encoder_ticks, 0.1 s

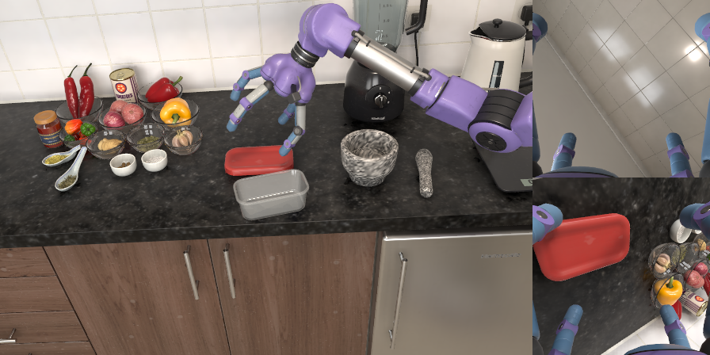R joints 42 36 71 74 -101 55, 773 -544 135, 55 11 -83, 71 -57 40, 167, tips 0 -94 179, 93 0 179, 0 93 179, -94 0 179. L joints 21 120 133 -105 83 -62, 471 416 365, 49 18 -85, 21 -97 -9, 195, tips 0 110 179, 110 0 179, 0 -110 179, -110 0 179. Camera 503 432 766, 21 -76 -62, -98 -21 -7
2531,2458,2851,2887,893,2671,167,0,-94,179,93,0,179,0,93,179,-94,0,179,2290,3417,3559,853,2996,1344,195,0,110,179,110,0,179,0,-110,179,-110,0,179

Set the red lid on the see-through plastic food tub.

2541,2444,2826,2864,911,2651,167,0,-94,179,94,0,179,0,94,179,-94,0,179,2288,3418,3558,854,2994,1344,195,0,110,179,110,0,179,0,-110,179,-110,0,179
